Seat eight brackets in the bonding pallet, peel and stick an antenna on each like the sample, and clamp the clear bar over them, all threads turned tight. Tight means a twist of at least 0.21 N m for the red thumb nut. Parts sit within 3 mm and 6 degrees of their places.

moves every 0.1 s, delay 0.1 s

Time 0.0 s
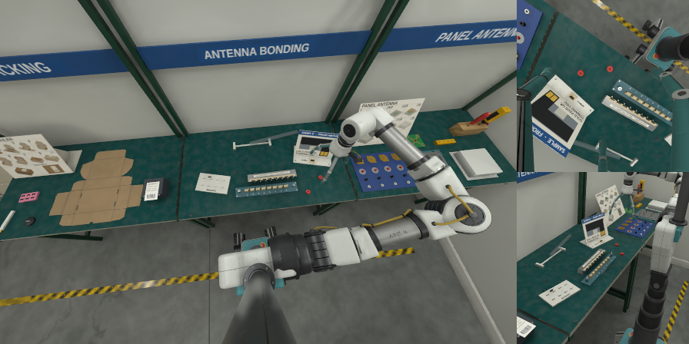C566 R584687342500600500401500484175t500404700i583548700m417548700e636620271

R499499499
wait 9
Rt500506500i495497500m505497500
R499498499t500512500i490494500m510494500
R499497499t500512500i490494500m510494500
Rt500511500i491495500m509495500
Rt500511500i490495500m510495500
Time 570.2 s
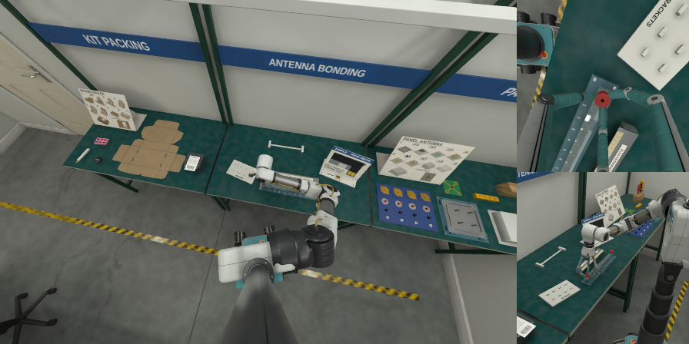C566 R510773352500600500538500592022t500482699i515508699m485509699e591715311

R499499497500573500500
R499499497500570500500i489496496m506491497
R499499497500551500500e492514490
R499499498500530500500
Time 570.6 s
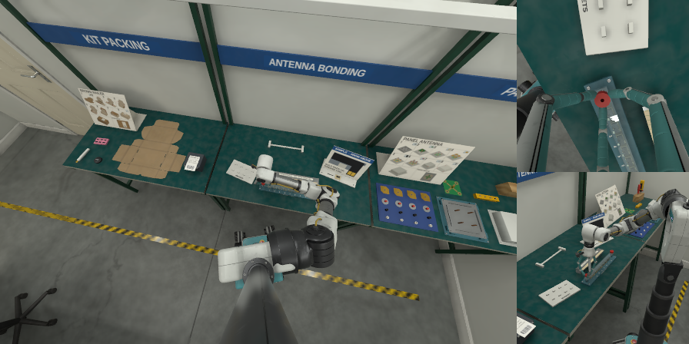C566 R510773352500600500592500539022t500482699i515508699m485509699e590717310

hold
hold
hold
hold
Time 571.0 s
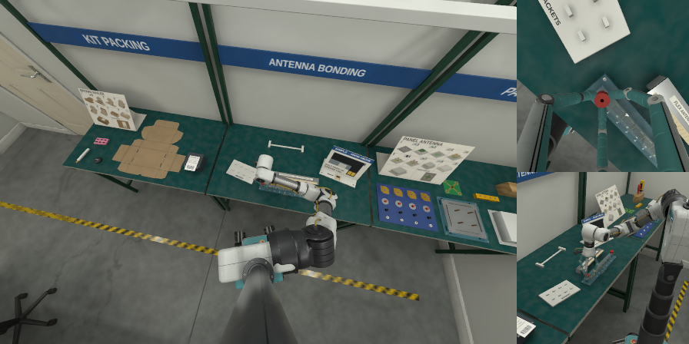C566 R510773352500600500599500514022t500482699i515508699m484508699e588719308

Rt500505499i493496498m505494498
Rt500502499i498499499m502498499
Rt500499500i501500500m499500500
Rt500499500i501501500m499501500
R499499498t500498500i501501500m498501500
Rt500497500i501501500m498501500
Rt500497500i502501500m497501500
hold
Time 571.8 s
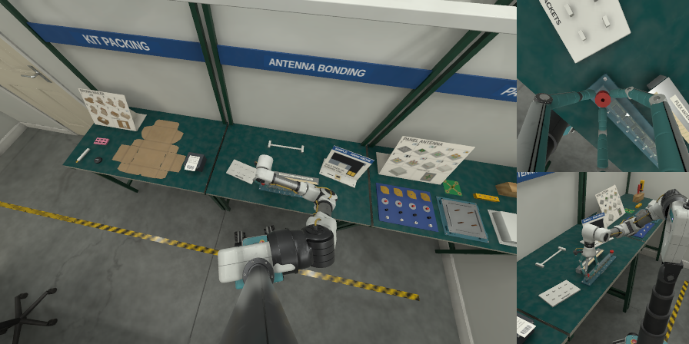C566 R510773352500600500599500514029t500478699i518510699m482510699e588719308

Ri502501500
Rt500499500i501501500m499501500
R499499499500497499500i501501500
R499499499500478499500i501501500
R499499499500456500500m500501500
R499499499500439500500
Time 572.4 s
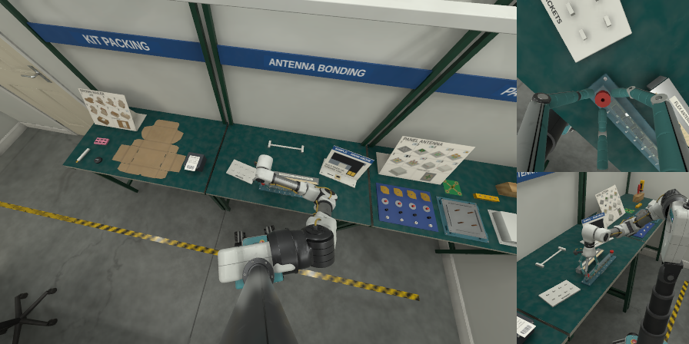C566 R510773352500600500598500519034t500476699i520511699m480511699e588719309

R500498500500430500500e515473516
R500499499500427500500
R499499499500426500500
R499499498499426500500
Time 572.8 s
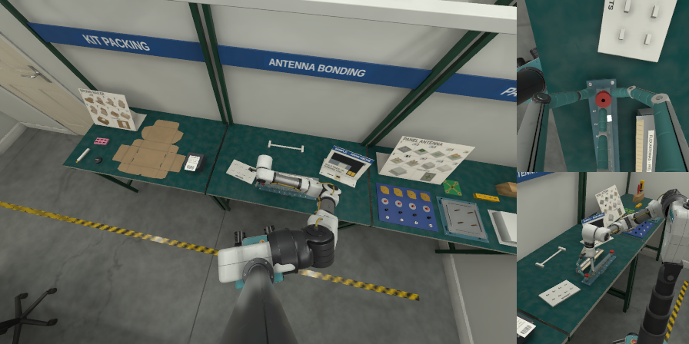C566 R510773352500600500564500577034t500476699i521511699m480512699e592712314

R499499499499426500500
R500499499499426500500
R500499500500426500500e509476512
R500498499500426501500
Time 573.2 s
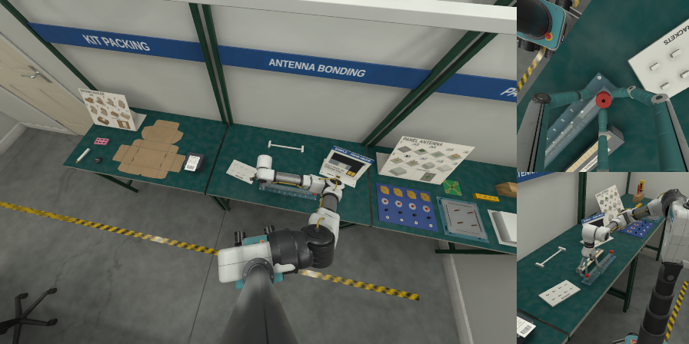C566 R510773352500600500490500599034t500476699i521511699m480512699e594705318

R499498499500426501500
R499499499500426500500
R499499499500426500500
R499499499500426500500
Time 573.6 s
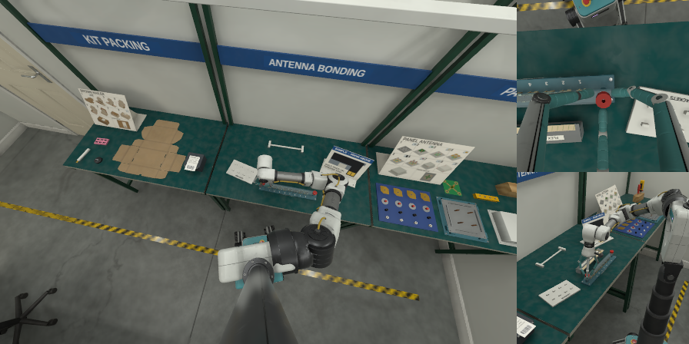C566 R510773352500600500422500562034t500476699i521511699m480512699e596699321

R499499499500426500500
R499499498500425500500e504479510
R500499499500425500500
R500498499500425500500
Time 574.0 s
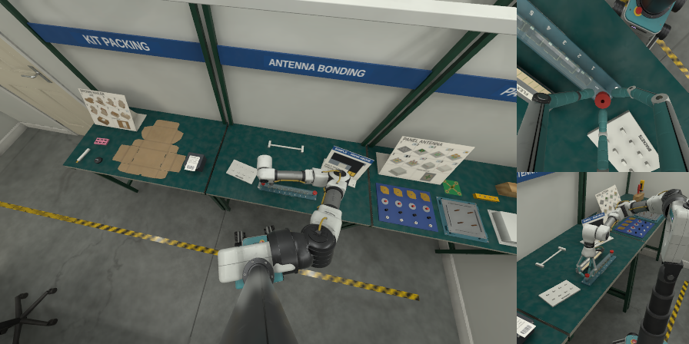C566 R510773352500600500401500487034t500476699i521511699m480512699e596693324

R500499499500426500500
R499498499500426500500
R499499499500426500500
R499499499500426500500
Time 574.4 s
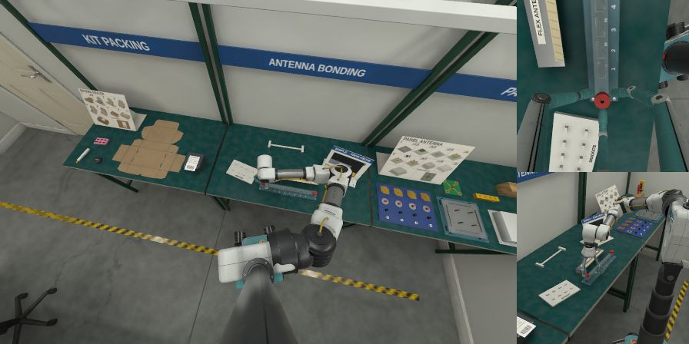C566 R510773352500600500440500420034t500476699i521511699m480512699e597687327

R499499499500426500500
R499499499500426500500e500481507
R499498499500425500500
R499499499500425500500
